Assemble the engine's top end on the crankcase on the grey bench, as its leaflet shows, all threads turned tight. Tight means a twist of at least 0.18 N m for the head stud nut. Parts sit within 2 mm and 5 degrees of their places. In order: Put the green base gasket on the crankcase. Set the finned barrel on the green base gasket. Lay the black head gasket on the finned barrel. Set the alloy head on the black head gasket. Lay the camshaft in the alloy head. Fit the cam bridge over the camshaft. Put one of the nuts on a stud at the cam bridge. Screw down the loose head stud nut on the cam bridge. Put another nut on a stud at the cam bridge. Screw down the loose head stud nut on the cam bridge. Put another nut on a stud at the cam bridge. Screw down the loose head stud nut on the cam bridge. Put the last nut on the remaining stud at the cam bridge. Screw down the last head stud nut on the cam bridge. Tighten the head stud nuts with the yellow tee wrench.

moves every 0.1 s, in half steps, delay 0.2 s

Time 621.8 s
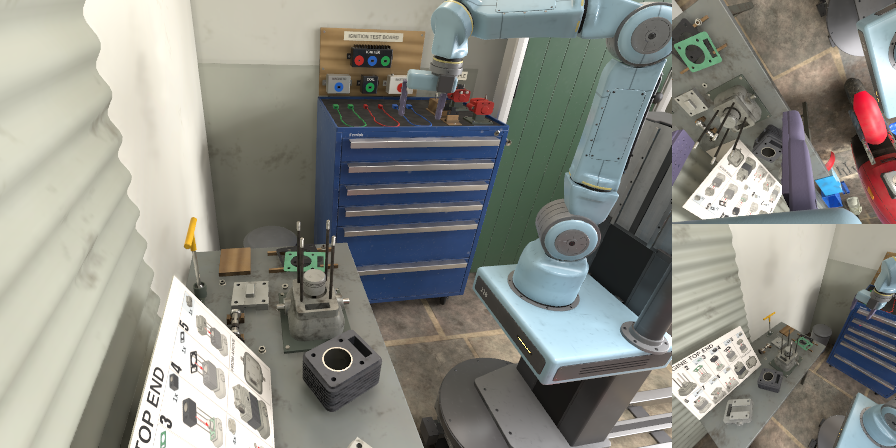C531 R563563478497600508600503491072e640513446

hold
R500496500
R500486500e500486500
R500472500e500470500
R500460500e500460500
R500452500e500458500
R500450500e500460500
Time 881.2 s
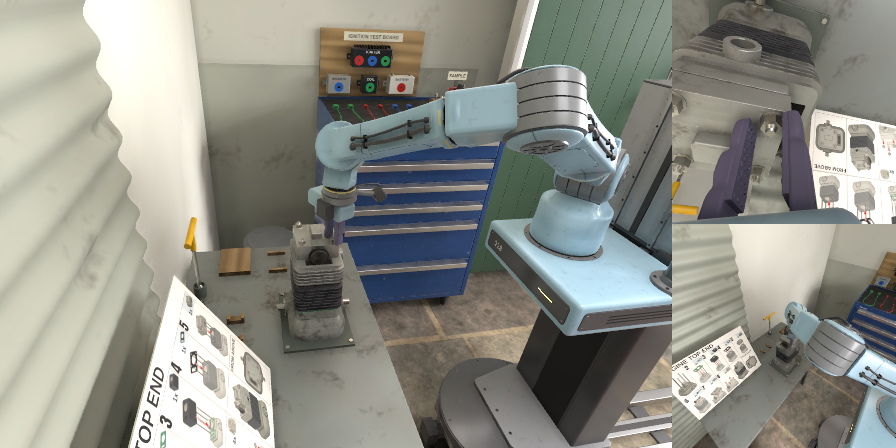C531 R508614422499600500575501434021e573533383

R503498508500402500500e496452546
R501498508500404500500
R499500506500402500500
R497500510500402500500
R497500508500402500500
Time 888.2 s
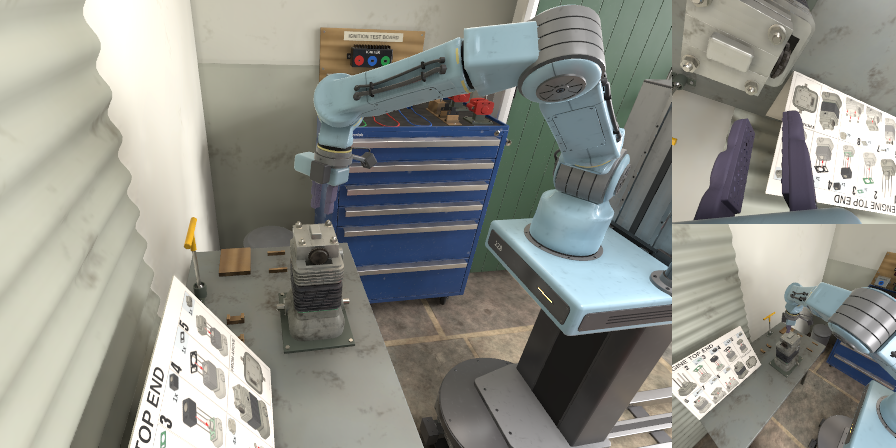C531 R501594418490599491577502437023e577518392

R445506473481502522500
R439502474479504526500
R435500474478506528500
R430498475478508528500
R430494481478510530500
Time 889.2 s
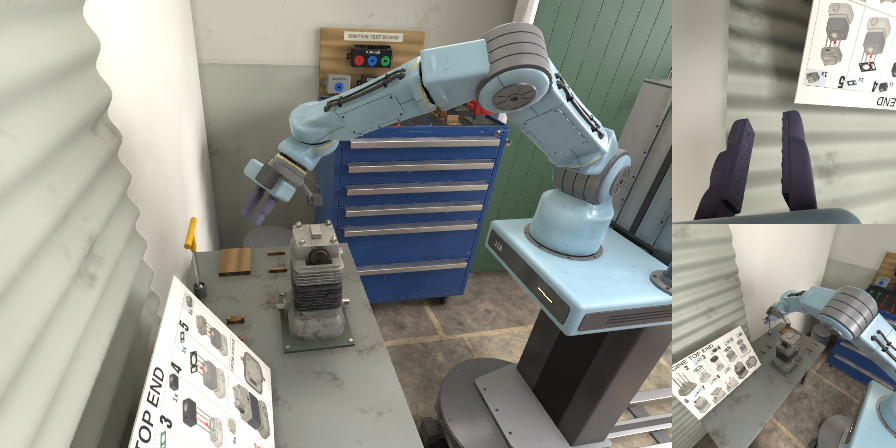C531 R465594406442571461565512425023e564525402

R432482530479530526500e476512533
R435482538479532524500e476514533
R440486549477536521500e476514535
R445490558478538517500e477514538
R452496563476540511500e477516538
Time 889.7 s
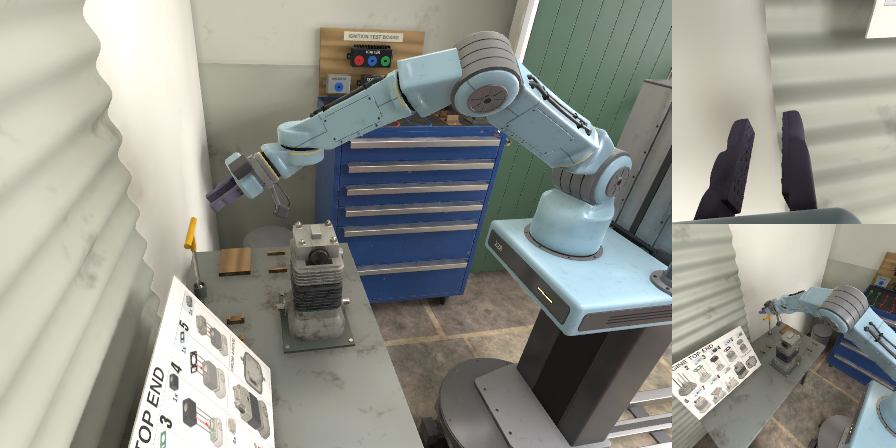C531 R447589412420550466543509410023e558528410

R460504568477540507500e479516538
R467510569477540503500e479516538
R473516569476540499500e481516538
R482524568472538497500e483516538
R486528565471536492500e483516540
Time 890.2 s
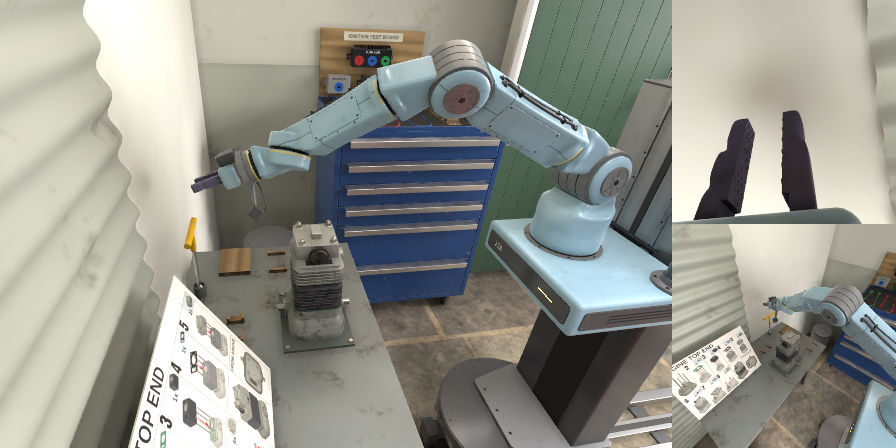C531 R434590431407536493503489401023e551533423

R491532557471534488500e485514540
R496536552469530486500e487514541
R501538544465526486500e489514541
R502536536465524486500e491514541
R503534527465520486500
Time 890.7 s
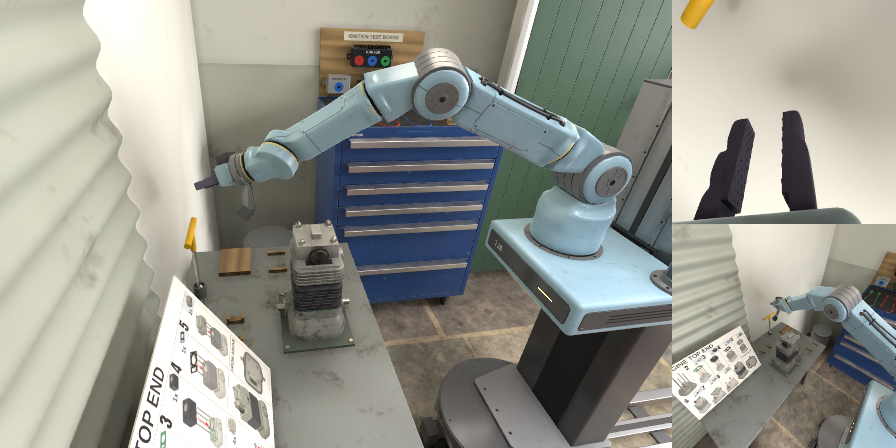C531 R431598447412545510471463412023e547537434

R504532519463518485500
R503526512463514487500
R501520506461510489500e495510540
R500514502463508491500e496510536
R499510496459506491500e495512538
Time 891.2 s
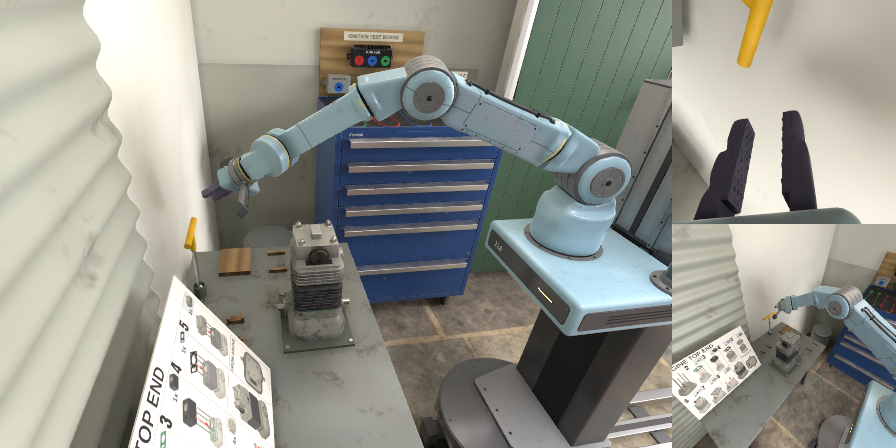C531 R432607453419559508452443433023e546540443

R498504498463504493500e498510536
R497496494464502498500
R495492493468502500500e498508530
R492488497470502500500e500508520
R493484493472500501500e500508520
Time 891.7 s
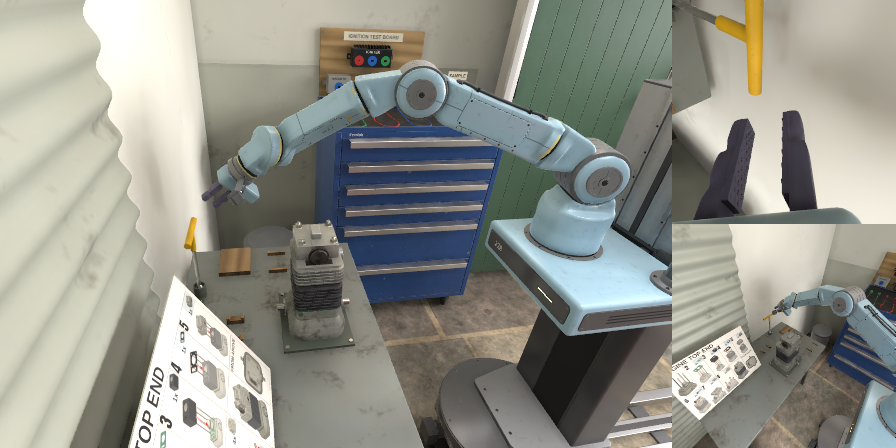C531 R432608452423563488445426461023e545543454

R494484497476500501500e501506522
R494482499479500504500e502504520
R494484497481500504500e502504518
R496486500483500504500e500504514
R496488500488500503500e499504510
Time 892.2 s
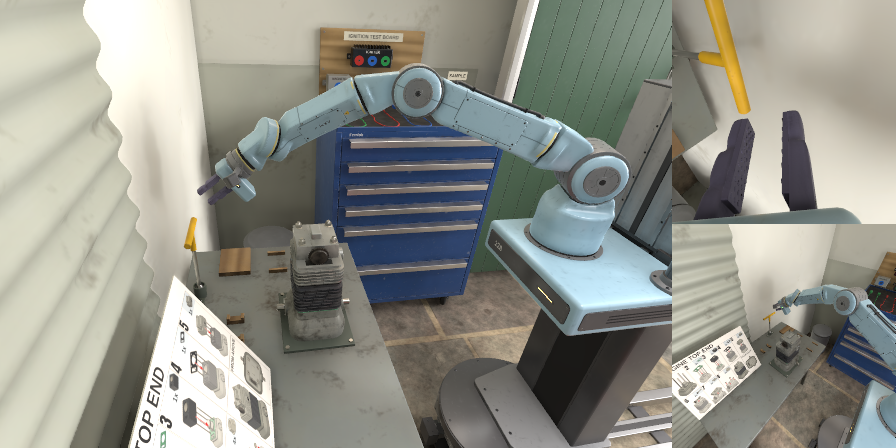C531 R430604451422557475446418480023e545545459

R496490500492498503500e501504510
R498494502494500501500
R500498502
hold
hold
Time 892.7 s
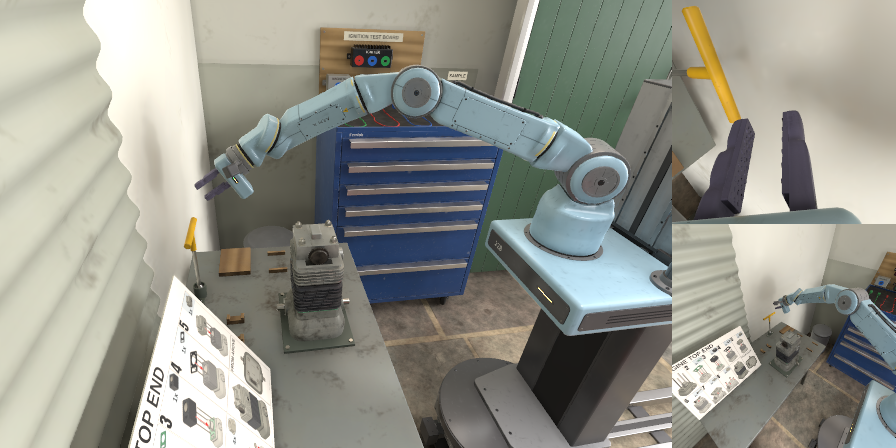C531 R429601451421553469448415488023e545545461

hold
R500520500500500502507
R500544500
R500562502
R500564500
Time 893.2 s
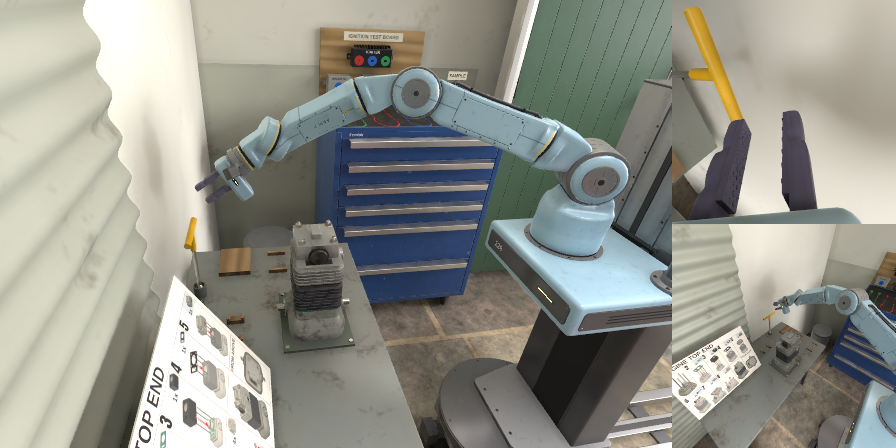C531 R429606451421552469449415488030e544548463

R500556500
R500544500
R500522500
R500506500
hold
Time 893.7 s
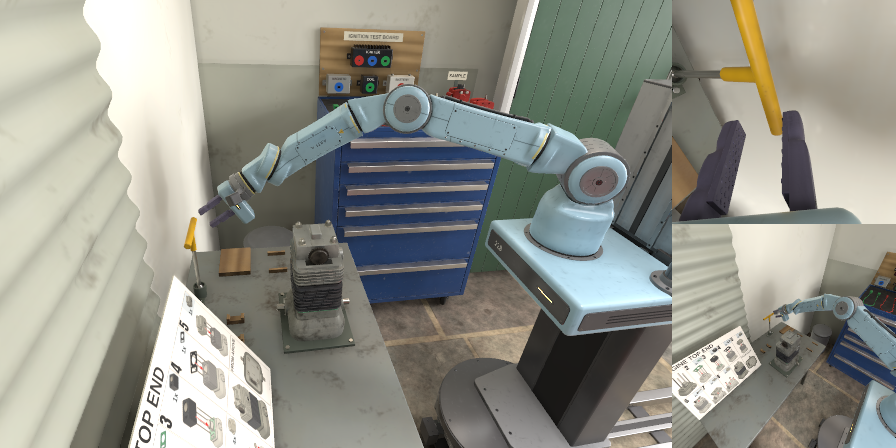C531 R429619451420552469449415488030e543557466

hold
R489510495
R477518489500502500500
R471522486
R473518491500502500500
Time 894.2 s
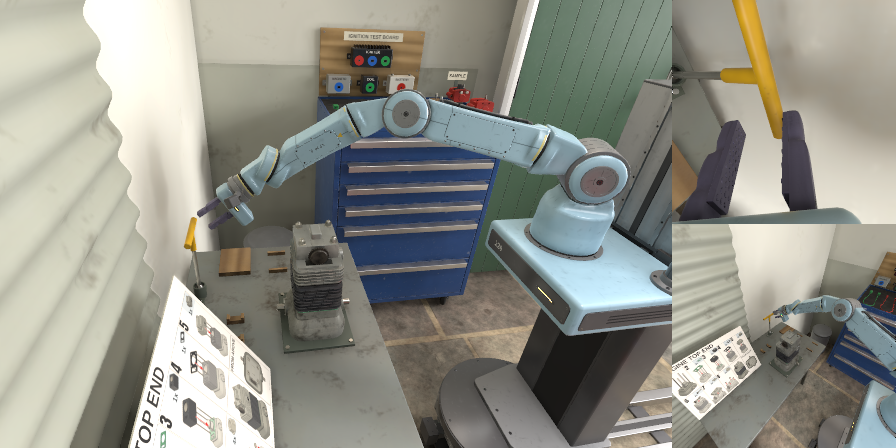C531 R426621450420552470449415488030e541561463

R475516493
R479514491500502500470
R491510493
R500506496500500500500
hold
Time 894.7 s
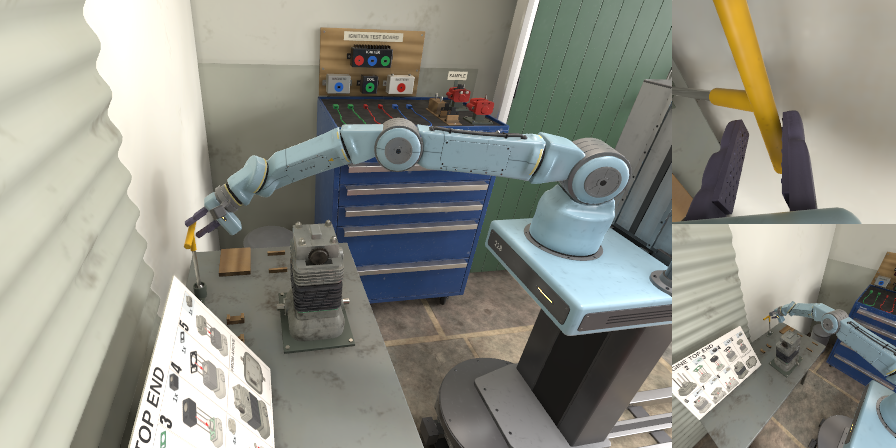C531 R421625447420552471448415489017e539574456

hold
hold
R500476500
R500450500
R502428500
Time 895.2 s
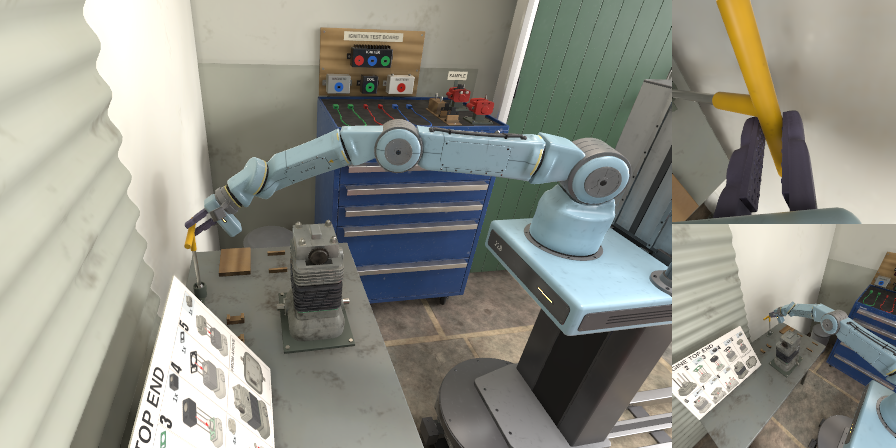C531 R421625447420553470448415489014e539573456

R502422500
R500412500
R500402500
R506400497500498498500
R517396490500494498500
